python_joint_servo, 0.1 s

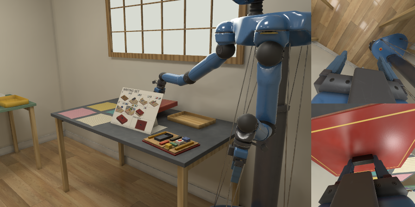R joints 66 50 41 6 -73 162, 378 -843 131, 22 -26 -94, 76 65 0, 60. L joints 43 -11 129 10 -114 -67, 305 376 103, 14 -8 -99, -47 -88 1, 94. Torso joints 710. Base. Camera 814 1273 654, -19 -95 -25, -98 20 -2
right.servo_j([1.159, 0.880, 0.715, 0.100, -1.266, 2.832])
right.gripper.move(0.060)
left.servo_j([0.745, -0.199, 2.247, 0.167, -1.995, -1.161])
left.gripper.move(0.094)
torso.move(0.710)
base.move(0.000, 0.000, 0.000)

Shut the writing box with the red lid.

right.servo_j([1.158, 0.881, 0.689, 0.101, -1.239, 2.830])
right.gripper.move(0.050)
left.servo_j([0.746, -0.207, 2.223, 0.166, -1.964, -1.168])
torso.move(0.736)
